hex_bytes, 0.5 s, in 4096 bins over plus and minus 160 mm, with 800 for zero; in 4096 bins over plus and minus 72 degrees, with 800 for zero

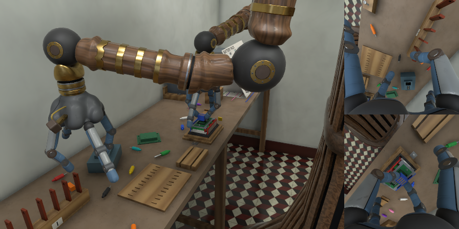R 99 416 985, -5 100 -3, -87 -3 48, 23, tips 0 -21 178, 116 0 177, 0 21 177, -116 0 177. L -240 355 585, 0 100 1, -76 0 -65, 71, tips 0 45 179, 146 0 158, 0 -45 179, -144 0 160. Base. Camera 513, -2 39 92, 100 5 0

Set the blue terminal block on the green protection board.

7F97F789A82881E7FAF55800800800800800800800800800800800800800800800800800800A34800800800800800800800800800800800800800800800
